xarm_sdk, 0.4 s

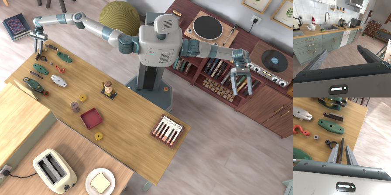R -59 -964 52, 55 -17 -82, -29 -96 1, 30. L 448 533 451, 94 12 -32, 23 -91 35, 128. Base. Camera 1186 -225 1945, -41 8 -91, 0 100 8
right.set_servo_cartesian([-58.6, -964.4, 51.6, 179.6, -35.1, -16.9])
right.set_gripper_position(198)
left.set_servo_cartesian([448.2, 533.2, 451.0, 132.4, -61.9, 58.5])
left.set_gripper_position(850)
base.move(0.0, 0.0, 0.0)

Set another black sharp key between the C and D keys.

right.set_servo_cartesian([-58.0, -964.6, 38.7, 179.6, -35.0, -16.8])
left.set_servo_cartesian([448.2, 533.1, 451.0, 132.4, -61.8, 58.5])
base.move(-0.1, 0.2, 0.0)
